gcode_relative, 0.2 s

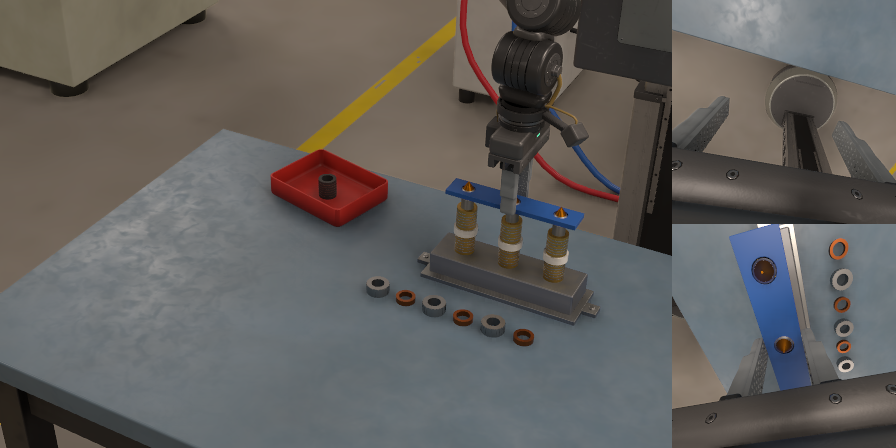R 547 -128 1005, 0 0 -100, 100 -4 0, 37. L 346 215 1117, 0 0 -100, 0 -100 0, 110. Base. Camera 1846 272 1851, -74 -39 -55, -46 89 -1

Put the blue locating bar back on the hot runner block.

T1 G91 G1 X-0.2 Y-0.9 Z-15.2 A0.0 B0.0 C0.0 S28.8
